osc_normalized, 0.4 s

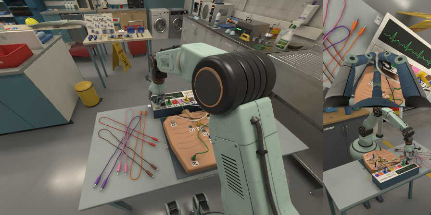R 562 103 111, 10 5 -99, 1 -100 -5, 5, tips 0 -11 145, 8 6 144, -9 5 144. Base. Head -13 46. Camera 55 192 587, 68 -16 -72, -22 -97 0

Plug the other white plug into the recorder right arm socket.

[0.009, 0.005, 0.027, 0.000, 0.000, 0.000, 1.00, 0.000, -0.160, 0.091, 0.185, 0.102, 0.141, -0.182, 0.107, 0.144, 0.000, 0.000, 0.000, 0.000, 0.000]
